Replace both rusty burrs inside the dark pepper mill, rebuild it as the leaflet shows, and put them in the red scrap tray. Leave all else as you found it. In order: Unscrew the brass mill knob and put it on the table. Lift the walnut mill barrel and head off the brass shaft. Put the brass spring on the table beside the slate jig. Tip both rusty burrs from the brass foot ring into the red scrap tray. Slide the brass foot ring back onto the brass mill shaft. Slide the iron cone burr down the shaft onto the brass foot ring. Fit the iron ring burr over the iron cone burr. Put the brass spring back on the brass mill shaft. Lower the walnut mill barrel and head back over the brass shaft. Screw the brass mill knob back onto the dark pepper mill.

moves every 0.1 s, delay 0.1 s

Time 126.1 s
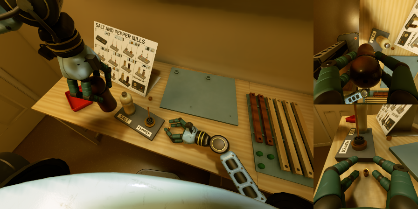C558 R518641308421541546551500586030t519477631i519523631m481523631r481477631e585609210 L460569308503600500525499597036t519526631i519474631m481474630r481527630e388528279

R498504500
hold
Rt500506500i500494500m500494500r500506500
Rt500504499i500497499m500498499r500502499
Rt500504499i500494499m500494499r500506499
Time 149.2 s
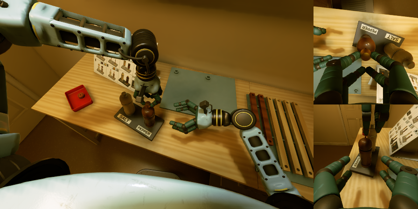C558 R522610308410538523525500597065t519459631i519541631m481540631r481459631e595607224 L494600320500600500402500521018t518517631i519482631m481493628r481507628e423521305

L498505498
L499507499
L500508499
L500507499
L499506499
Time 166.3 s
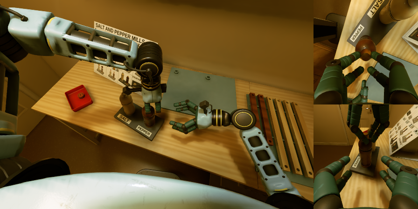C558 R522610308410538523525500597065t519459631i519541631m481540631r481459631e595607224 L498604315500600500499500600019t519517631i519482631m481488629r481512629e425527307

L495500488500571500500t500497499i500505498
L493500490500571500500t500496499i500506498m500499500r500501500
L491500491500571500500t500495498i500507497m500502499r500498499e491504498
L489500493500571500500t500494498i500509497m500503499r500497499e490503497
L488499495500571500500m500503499r500497499
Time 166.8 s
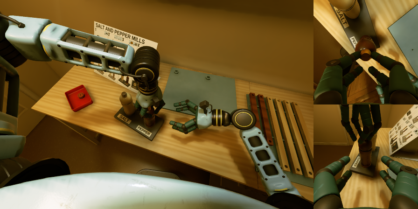C558 R522610308410538523525500597065t519459631i519541631m481540631r481459631e595607224 L495605311500600500588500548019t518517631i519482631m481487629r481513629e422531307

L488499498500571500500t500493498i500511497m500503499r500497499
L488499501500571500500
L488500503500570501500t500494498i500510497
L490500505500570500500i500509497m500500501r500501500e492505497
L491500507500571500500t500495498i500508497m500499500e493502497
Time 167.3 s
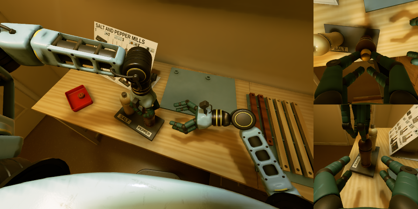C558 R522610308410538523525500597065t519459631i519541631m481540631r481459631e595607224 L490605311500600500584500446018t518517631i519483631m481490628r481510628e416533306

L493499509500571500500t500496499m500498501r500502501
L495499510501571500500i500507498r500502501
L498499510501571500500i500508498r500501501
L500500510500571500500t500495498
L503500510500571500500e506504503
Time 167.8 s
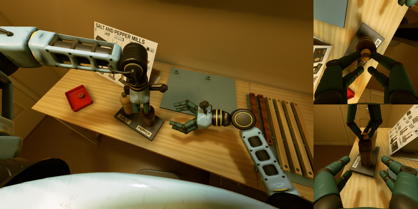C558 R522611308410538523525500597065t519459631i519541631m481540631r481459631e595607224 L488605316500600500492500400019t519517631i519482631m481488629r481512629e414535305

L505500509500571500500e506501503
L508499507500571500500
L509499505501567500500t500497499i500505498
L506500503501548500500t500499500i500502500
Lt500501500i500499500m500499500r500501500
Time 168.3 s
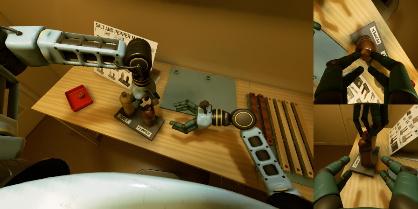C558 R522610308410538523525500597065t519459631i519541631m481540631r481459631e595607224 L491605319500600500410500457019t519517631i519482631m481488629r481512629e416536306

L501499499500508500500t500503500i500497500m500496500r500504500
Lt500505500i500495500m500494500r500506500
Lt500506500i500495499m500492501r500508501
Lt500503500m500492501r500507501
Lm500494501r500506501
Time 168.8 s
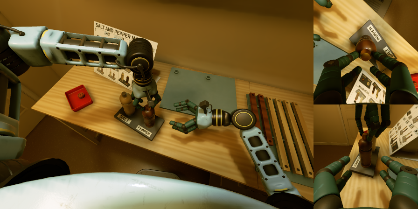C558 R522610308410538523525500597065t519459631i519541631m481540631r481459631e595607224 L492604320500600500405500469031t519524631i519477631m481481630r481519630e417537307

L499500499i500499500m500496501r500504501
Li500501500
hold
Li500501500
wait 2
L496499497500476500500
L493499495500452500500e495496497
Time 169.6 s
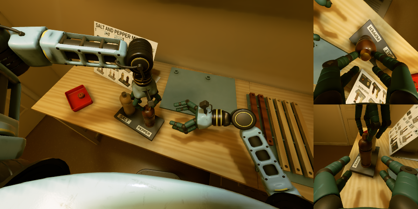C558 R522610308410538523525500597065t519459631i519541631m481540631r481459631e595607224 L491605320500600500405500468031t519524631i519477631m481477631r481523631e417537307

L491499493500435500500e493495496
L492500491500431500500e493495496
L493500489500430500500e493496496
L496500488500429500500e495495497
L499499488500429500500
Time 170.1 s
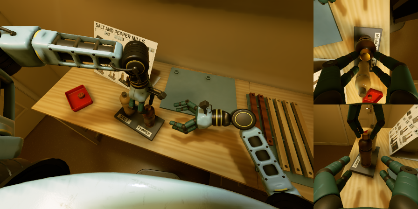C558 R522610308410538523525500597065t519459631i519541631m481540631r481459631e596607225 L488605317500600500473500404031t519524631i519477631m481477631r481523631e414535305

L501500487500429500500
L504500488500429500500
L506500489500429500500
L508499491500429500500e509494503
L509499492500429500500e511492503
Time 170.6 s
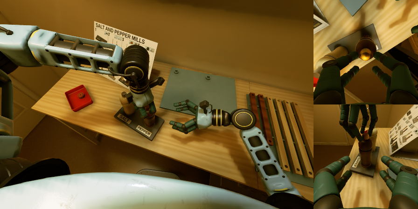C558 R522610308410538523525500597065t519459631i519541631m481540631r481459631e596607225 L490605312500600500572500431031t519524631i519477631m481477631r481523631e416533306

L511499495500429500500e512493504
L511500497500429500500e512494504
L511500500500429500500e513495504
L511500502501429500500e511494503
L510499505501429500500e511496503
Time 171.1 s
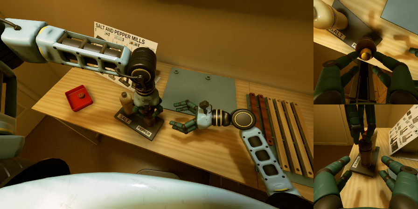C558 R522611308410538523525500597065t519459631i519541631m481540631r481459631e595607224 L494605311500600500598500520031t519524631i519477631m481477631r481523631e420531307

L509499507501429499500e510495502
L506499508500429499500e508494501
L504500509500429499500
L501500510500429500500
L500499511500429500500
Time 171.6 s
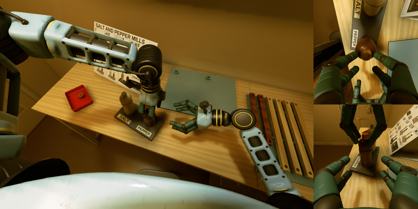C558 R522611308410538523525500597065t519459631i519541631m481540631r481459631e595607224 L498605314500600500518500598031t519524631i519477631m481477631r481523631e424528308

L497499510500429500500
L495499509500429500500e500492497
L492500508500429500500
L491499506500433500500t500496500i500504500m500504500r500496500
L493499503500453500500
